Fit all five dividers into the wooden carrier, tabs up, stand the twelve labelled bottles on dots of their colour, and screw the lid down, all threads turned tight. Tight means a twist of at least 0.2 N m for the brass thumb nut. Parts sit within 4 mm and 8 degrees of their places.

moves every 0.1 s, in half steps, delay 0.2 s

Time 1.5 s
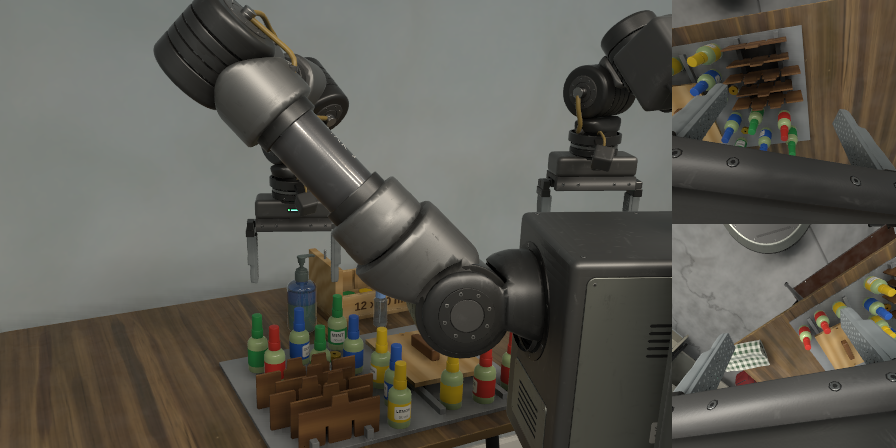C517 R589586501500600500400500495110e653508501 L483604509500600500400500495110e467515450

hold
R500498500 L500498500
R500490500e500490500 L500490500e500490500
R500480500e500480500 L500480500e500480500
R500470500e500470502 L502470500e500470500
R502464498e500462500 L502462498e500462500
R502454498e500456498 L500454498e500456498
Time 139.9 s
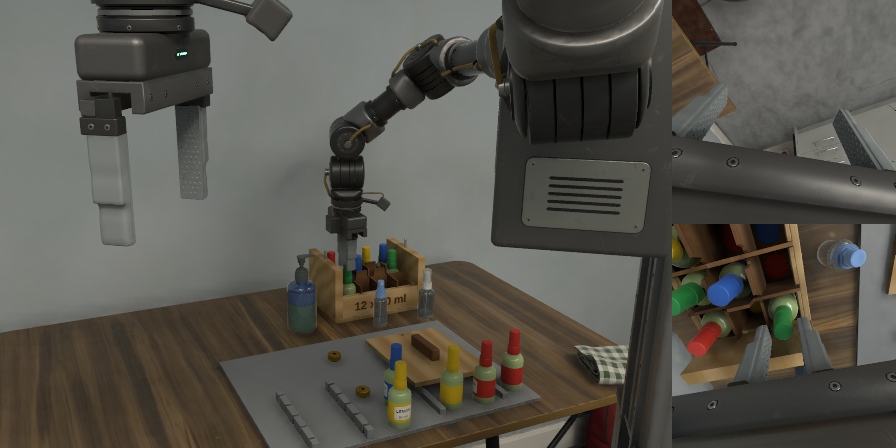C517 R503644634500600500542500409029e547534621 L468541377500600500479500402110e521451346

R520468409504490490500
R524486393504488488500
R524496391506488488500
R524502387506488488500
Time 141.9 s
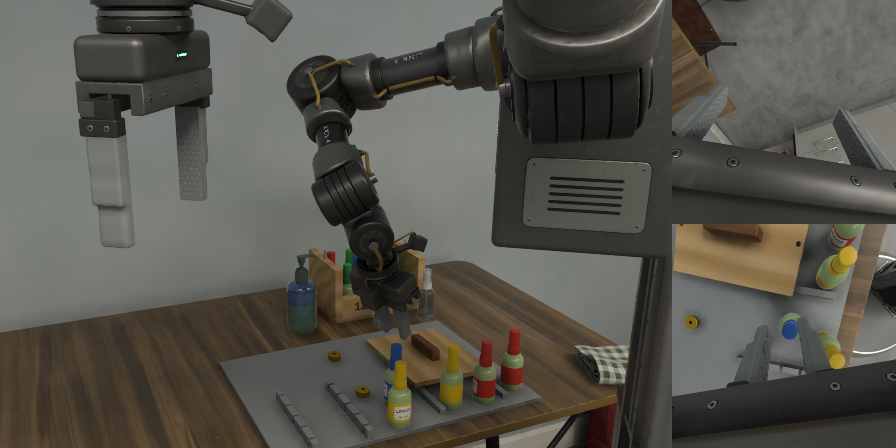C517 R525640536525593528573501432029e493541565 L468541377500600500479500402110e521451346

R500500500
hold
R500512498500498500500
R502534500
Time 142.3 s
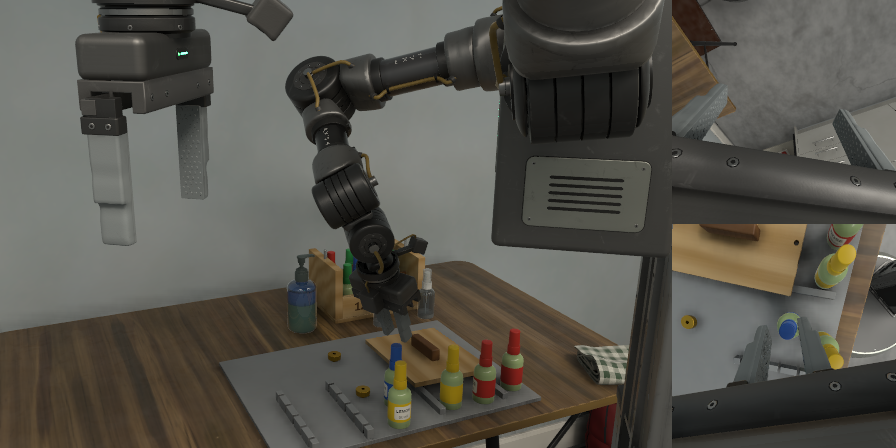C517 R525640536525593527573500431029e492541564 L468541377500600500479500402110e521451346

R502546500
R500546500
R500532500
R500516500
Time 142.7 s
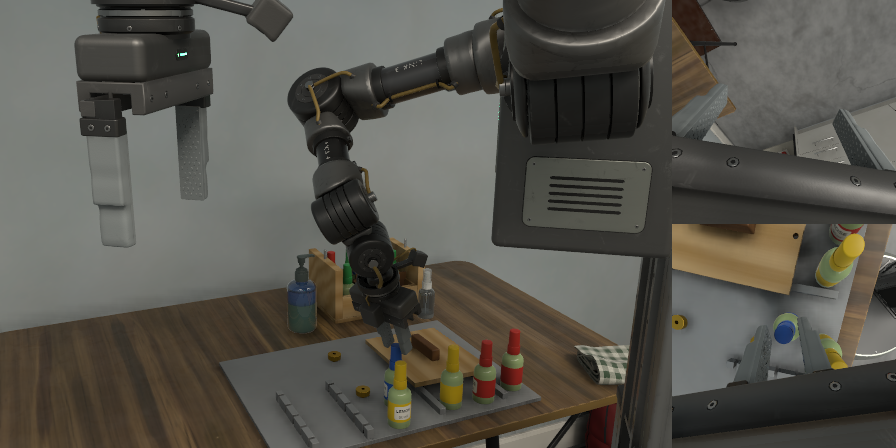C517 R525647536525593528573500432029e493546563 L468541377500600500479500402110e521451346

R500504500500500500500
hold
hold
R500498500500500500486
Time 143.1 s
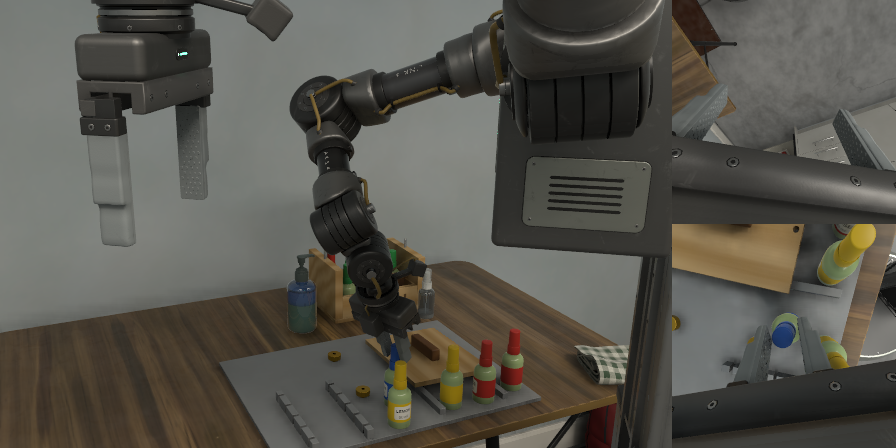C517 R525651536525593528573500432029e494549562 L468541377500600500479500402110e521451346

hold
hold
R500500500
R500498500
R500480500500500500494
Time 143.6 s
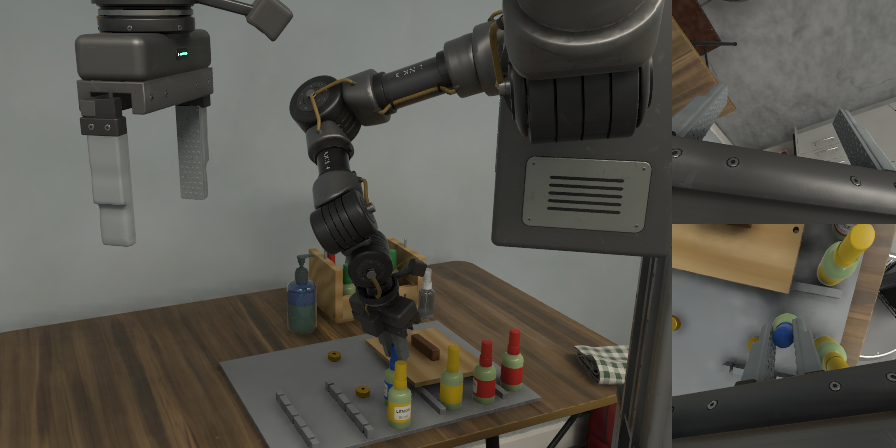C517 R525650536525593528573500432019e494549562 L468541377500600500479500402110e521451346

R500460500
R500436504
R500422512500498500500
R500422540500496500500e497428538
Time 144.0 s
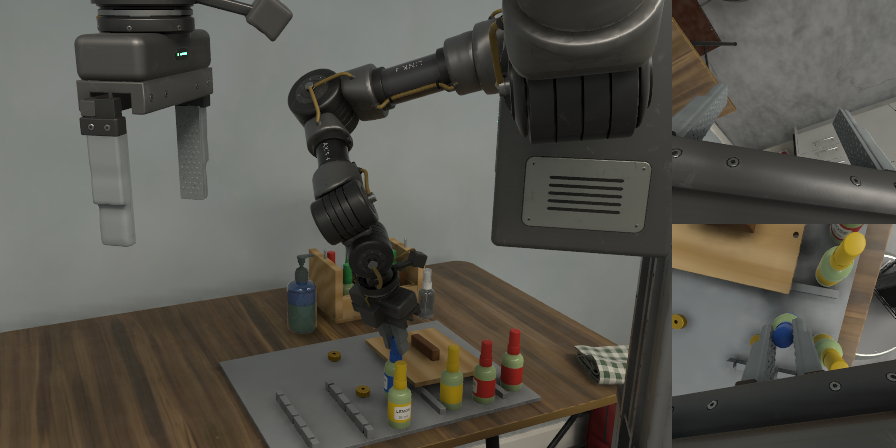C517 R525645536525593527573500432019e493546563 L468541377500600500479500402110e521451346

R501434574500492498500e513426566
R502452600500490498500
R500466614500488500500
R501478618500488500500
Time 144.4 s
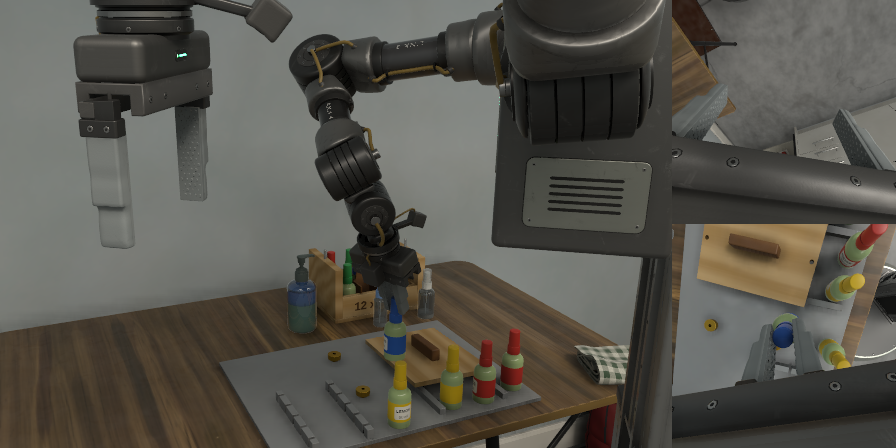C517 R525630546524593528576500435019e493532571 L468541377500600500479500402110e521451346

R501480618500488500500
R501482616502488500500
R499482618502488500500e582460589
R501482618502488500500
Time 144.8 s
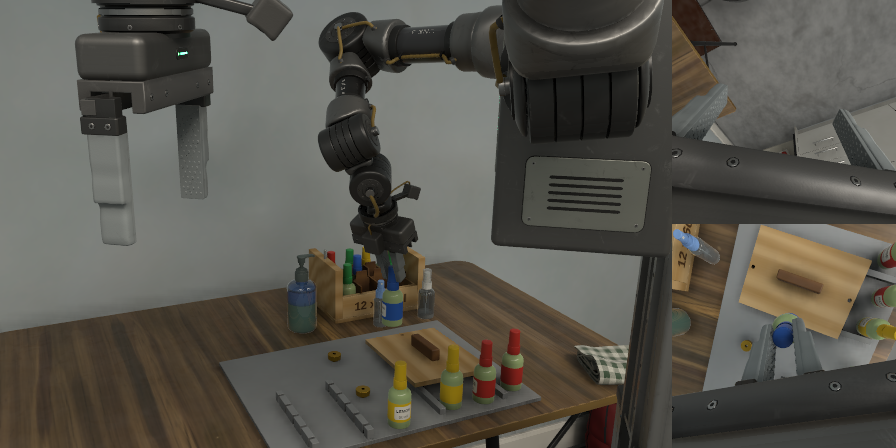C517 R525625570522593530581499442019e506523593 L468541378500600500479500402110e521451346

R501482616500488502500
R501482616500488502500
R501482618500488500500e608490562
R501482618502486500500e606496552
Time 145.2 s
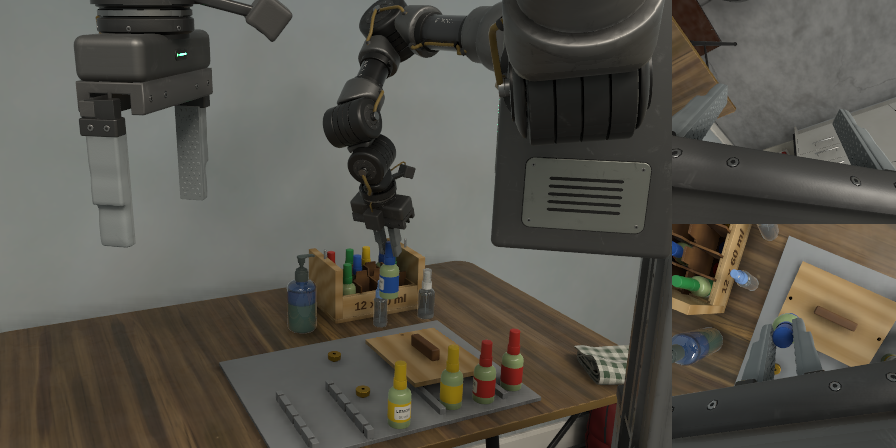C517 R525622595519593532586500449019e525516611 L468541377500600500479500402110e521451346

R501482616502486500500e602498542
R499482616502486500500e597502534
R499484616500488500500e583506525
R498490614502488500500e573514519
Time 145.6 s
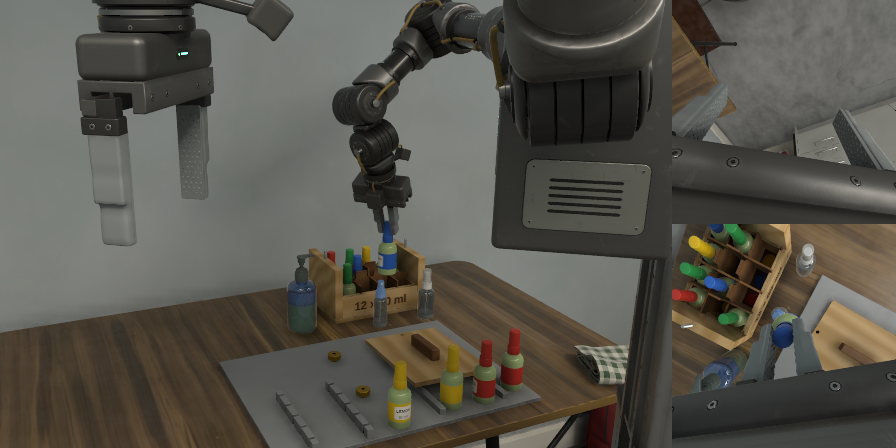C517 R525618619516593533590500457019e547514623 L469541377500600500479500402110e521452346

R498496602502488502500e555518514
R499508572e534518507
R498518542502494502500e514522501 Le502502502
R495514514e502514498
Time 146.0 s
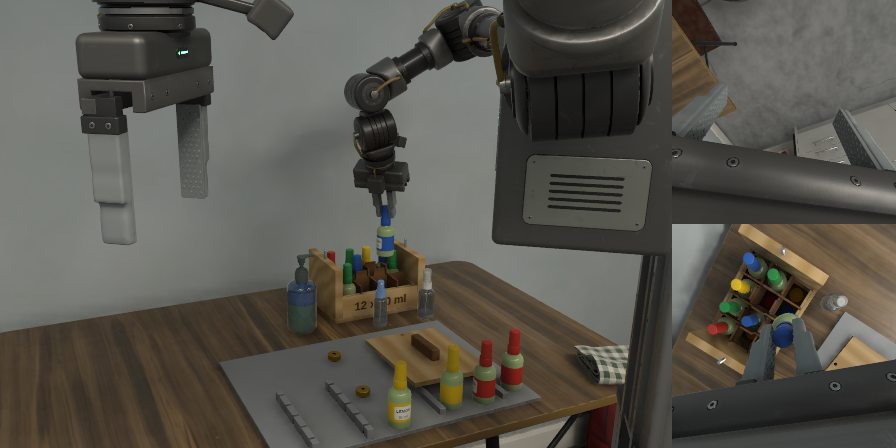C517 R525617641514593535593500464019e562516627 L469541377500600500479500402110e521451346

R496504502500498500500e498504498
Re498500498
hold
hold
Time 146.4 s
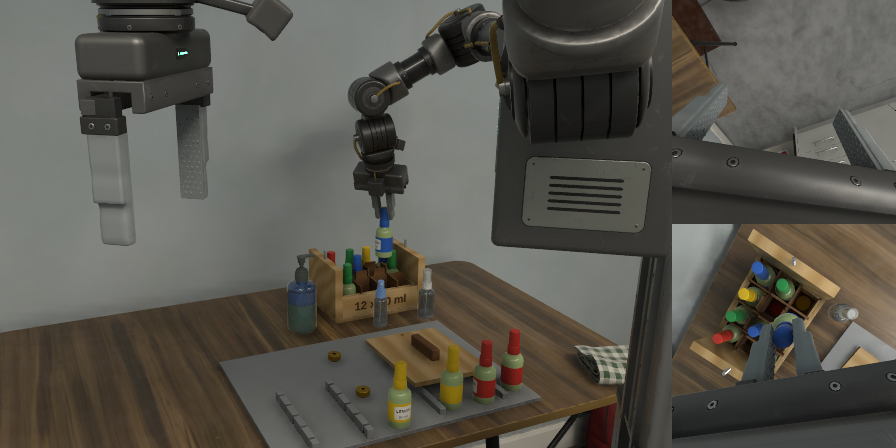C517 R525619645513593535594500466019e564519627 L468541377500600500479500402110e521451346

hold
R502522500
R502542500500500498500
R500548500e486530497
R498542498
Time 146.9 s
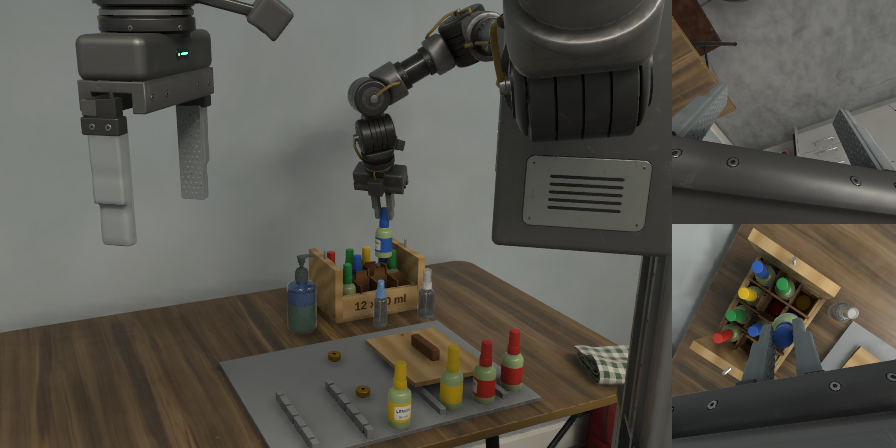C517 R525620645513593535594500466019e564520627 L469541377500600500479500402110e521451346

R502538500
R500532500
R500532498
R500536498
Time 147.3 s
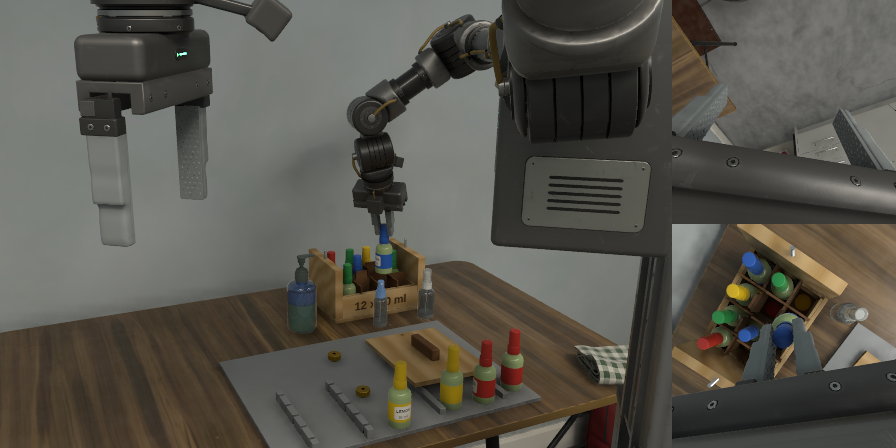C517 R525630645514593535594499466019e561525626 L468541377500600500479500402110e521451346

R500550500
R500560500e482540491
R500560500
R500552500
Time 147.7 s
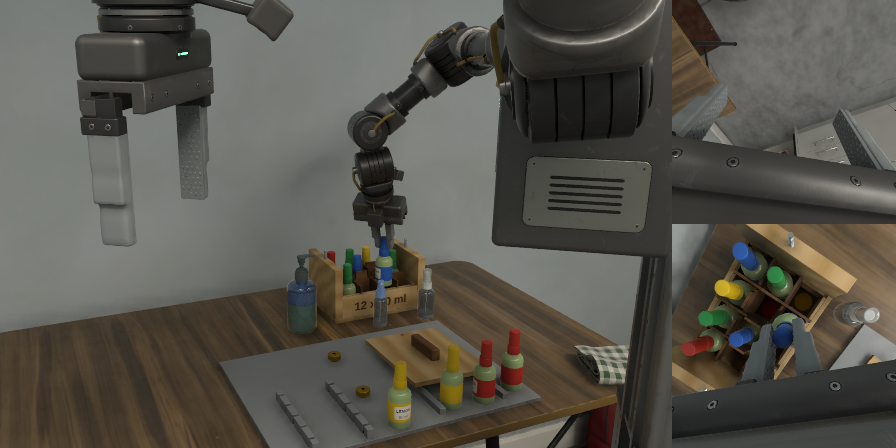C517 R525638645514593535594499466019e557529625 L468541377500600500479500402110e521451346

R500536500
R502522498
hold
hold
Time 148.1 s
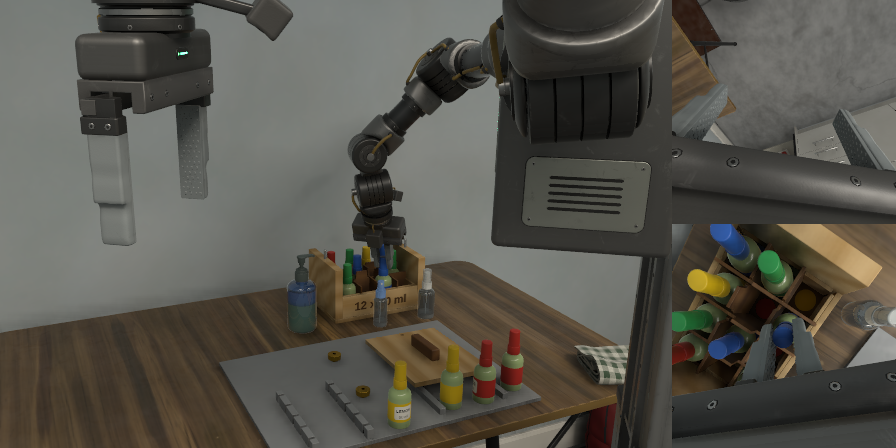C517 R525649645514593535594499466019e554536623 L468541377500600500479500402110e521451346

hold
R500504500
hold
hold
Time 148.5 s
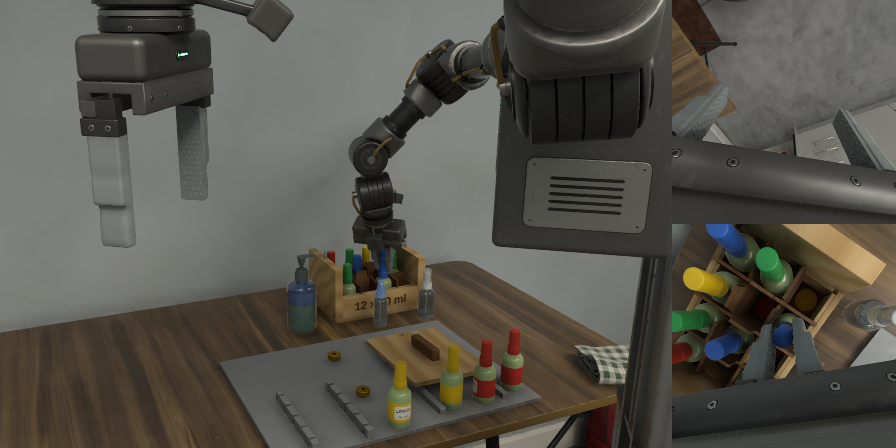C517 R525650645513593536594500466019e554537623 L469541377500600500479500402110e521451346

R500500500500500500500
hold
hold
hold
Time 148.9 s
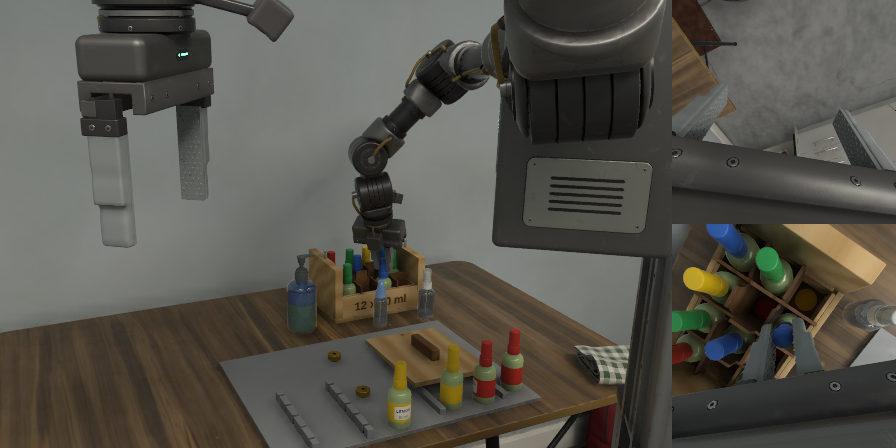C517 R525650645513592536594500466019e553537623 L469541377500600500479500402110e521451346

hold
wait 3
R500500500500500500510
hold
hold
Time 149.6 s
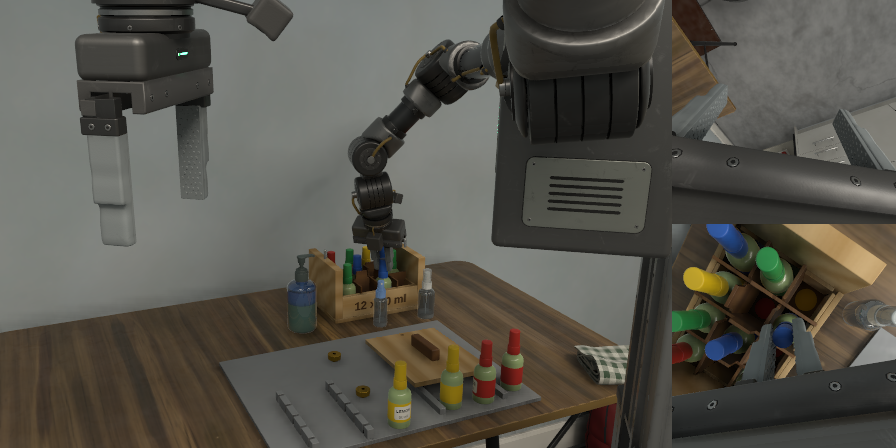C517 R525650645513593536594500466019e553537623 L468541377500600500479500402110e521451346

hold
R500494500
R502476500498500500500
R502456498498498500500
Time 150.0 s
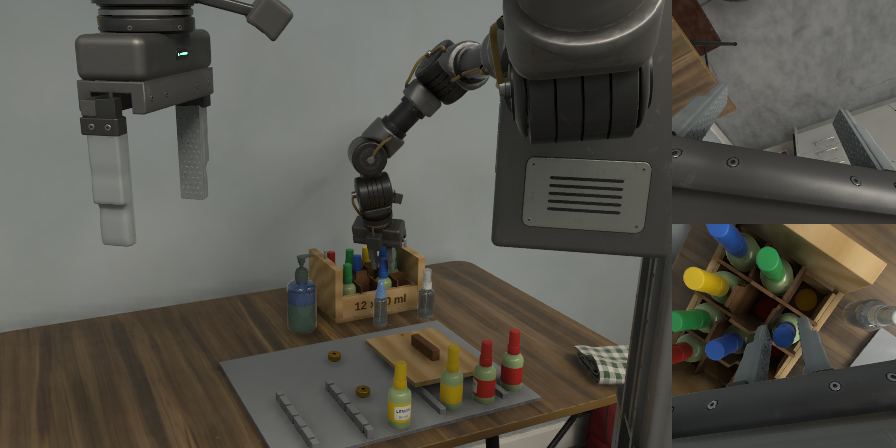C517 R525650645513593536594500466029e553537623 L468541377500600500479500402110e521451346

R500438494500494500500
R499432486500488500500
R497446474500476500500
R497468464502466500500
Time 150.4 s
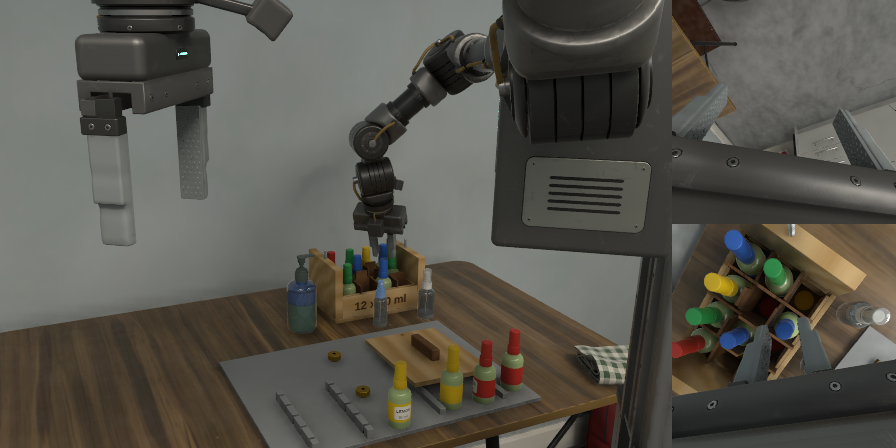C517 R525640644512593535595500468029e558532625 L468541377500600500479500402110e521451346

R496486460502462500500
R496496458502460500500
R496500456500460500500
R496502456500460500500
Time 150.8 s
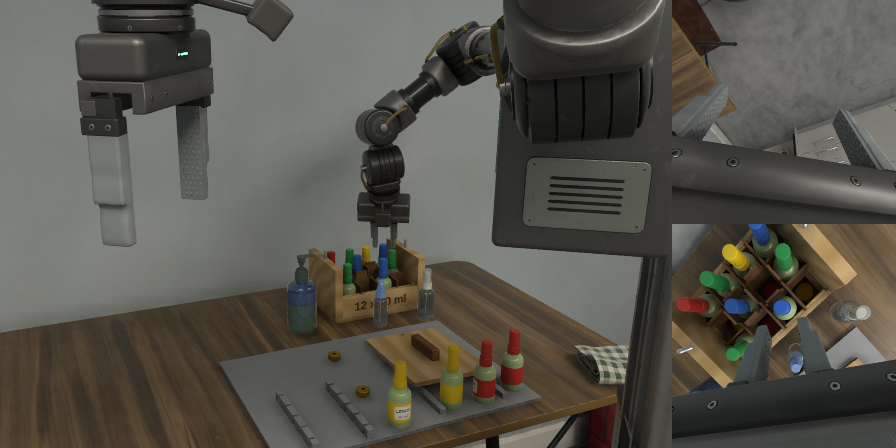C517 R524634637503592538600500492029e564528627 L468541377500600500479500402110e521451346

R496500456502460500500
R496500456502458500500e512494504
R496502456500458500500
R494502456500460502500
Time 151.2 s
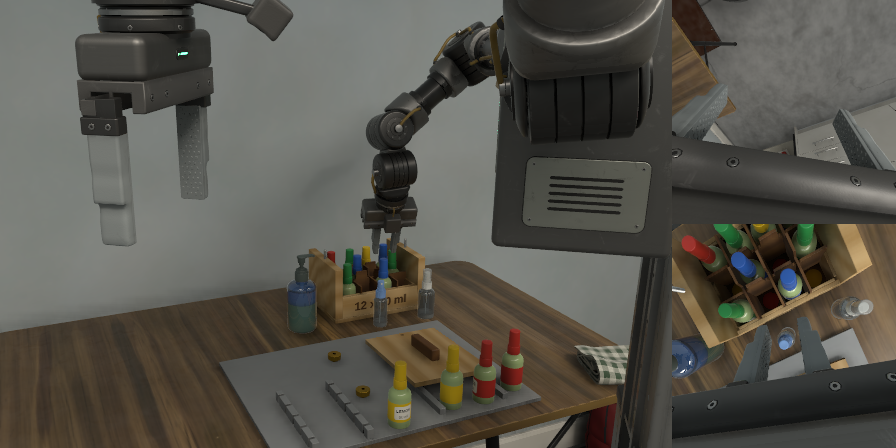C517 R523634628492592539598499521029e567528627 L469541377500600500479500402110e521451346

R496502454500460502500
R496500454500460502500
R498500454500458500500e528510499
R498500454502458500500
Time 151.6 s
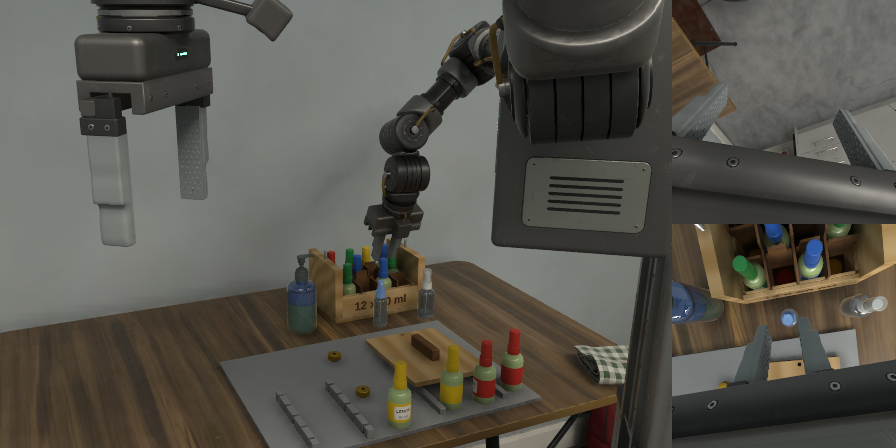C517 R522634618481592535587500548029e571528628 L468541377500600500479500402110e521451346

R496500454500460502500
R494500452500460502500
R496502452500458502500
R498502452500458502500
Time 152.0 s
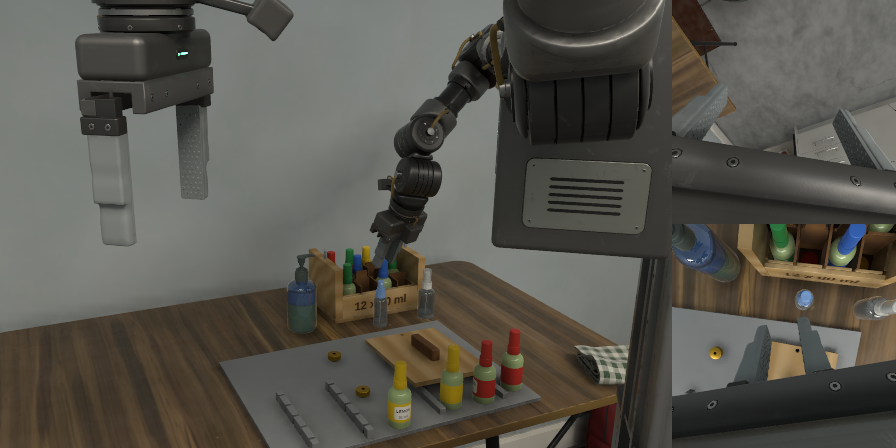C517 R522634609471591529570500572029e575530628 L468541377500600500479500402110e521451347

R498500454500458502500
R498500452500458502500
R498502452500460502500
R498500452500460502500
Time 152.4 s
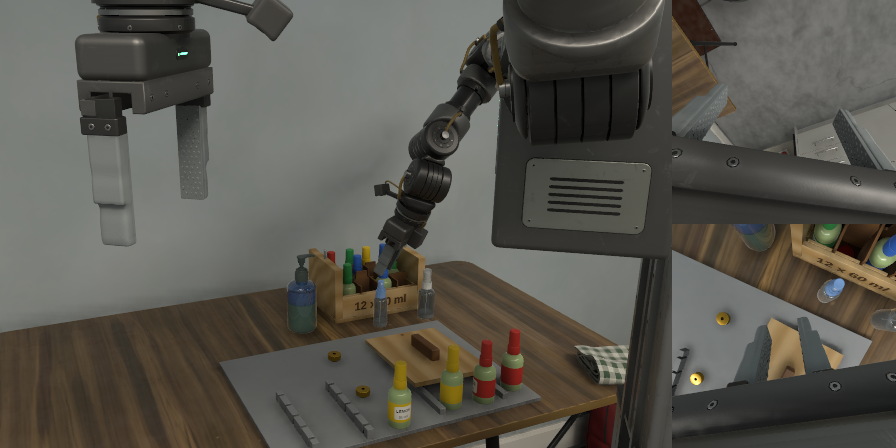C517 R521634599463591519545500589029e579530628 L468541377500600500479500402110e521451347

R498500452500458502500
R498500452500458502500
R500502452498458502500
R500500450498458502500
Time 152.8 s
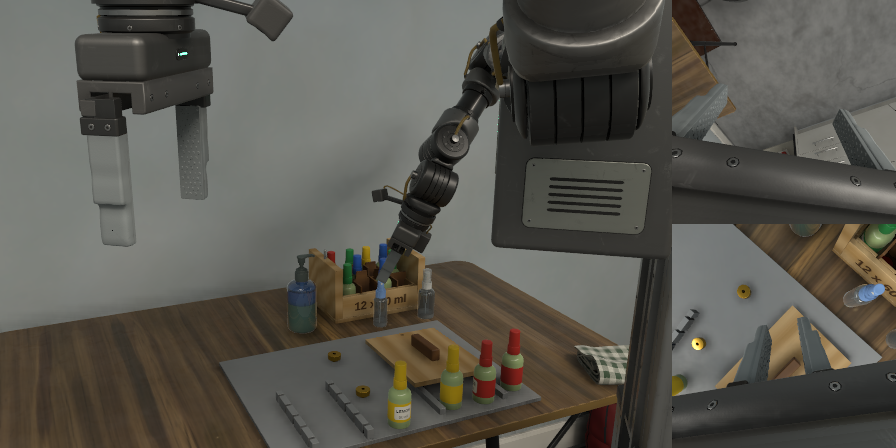C517 R521635589458590508518499598029e580532628 L468541377500600500479500402110e521451347

R500500452500460502500
R498500450500460502500
R500502452498460502500
R500502452498458502500
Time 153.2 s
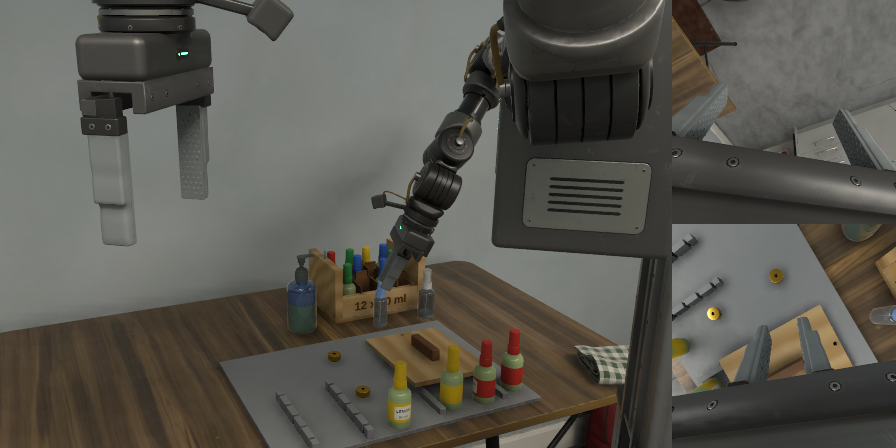C517 R521635579456590495488500599029e580533627 L469541377500600500479500402110e521451347

R502502452500458502500
R502500452500458500500
R502500450498460500500
R502500452498460502500
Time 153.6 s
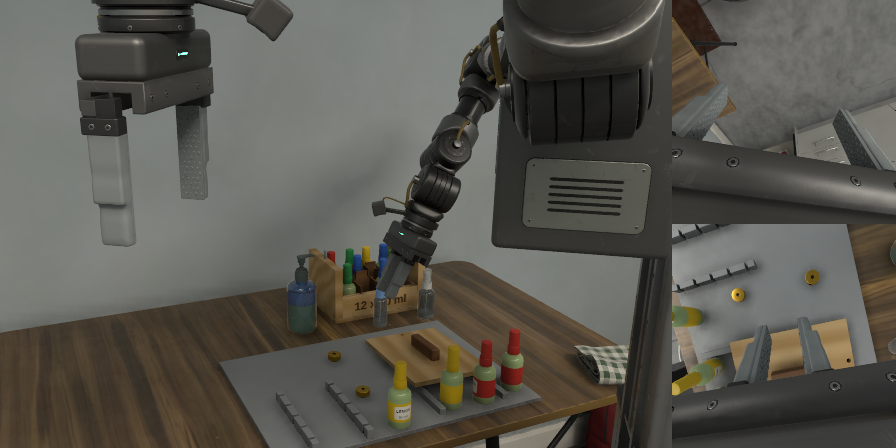C517 R521635569458589482460499591029e577535627 L469541377500600500479500402110e521451347

R504502452498460502500
R504502452498458500500
R502500452498458500500
R502500454500460500500
